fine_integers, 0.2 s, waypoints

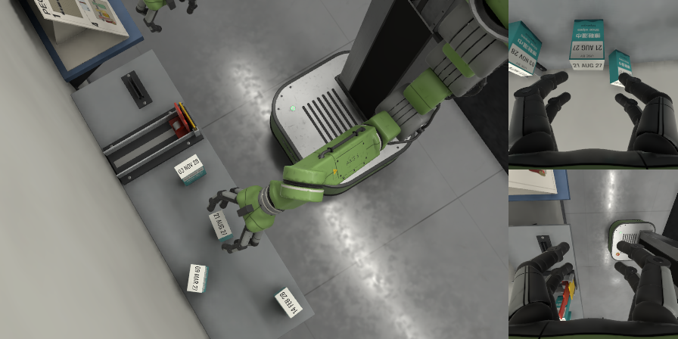R 445 -296 166, -3 0 -100, -100 0 3, 69, tips 18 -43 147, 18 43 147, -18 43 147, -18 -43 147. L 591 199 150, 65 -12 -75, 18 98 0, 73, tips 18 45 146, 18 -45 146, -18 -45 146, -18 45 146. Base. Camera 603 334 1343, -11 -17 -98, -85 52 0
44548,-29647,16622,22124,-22083,-328,6919,1845,-4251,14697,1842,4268,14661,-1842,4290,14664,-1842,-4269,14665,59091,19940,14976,2241,24123,-873,7343,1842,4455,14637,1842,-4488,14627,-1842,-4493,14633,-1842,4476,14623,0,0,0

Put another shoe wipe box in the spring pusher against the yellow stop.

44644,-29547,16613,22044,-22143,-223,6999,1845,-4278,14698,1842,4331,14653,-1842,4327,14665,-1842,-4306,14666,65472,26412,13877,4908,23900,-1821,7461,1842,4472,14636,1842,-4541,14619,-1842,-4545,14625,-1842,4586,14616,-5,22,2
